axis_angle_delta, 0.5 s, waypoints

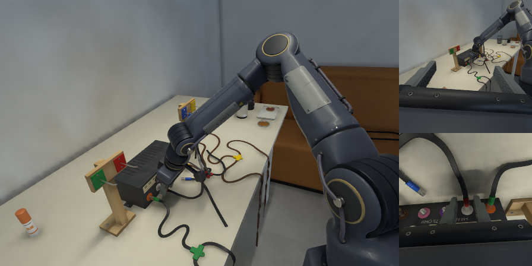R 416 -546 817, 33 -24 -91, 60 80 0, 30. L 360 79 1137, 13 -99 -7, -97 -11 -22, 110. Camera 361 14 1315, -11 -87 -49, -98 17 -8

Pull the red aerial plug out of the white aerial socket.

right position: 0.1 0.0 -0.2; rotation: -0.40 -0.89 -0.23 0.1; gripper: 0.0
left position: 0.0 0.1 0.0; rotation: -0.39 -0.89 -0.21 0.1
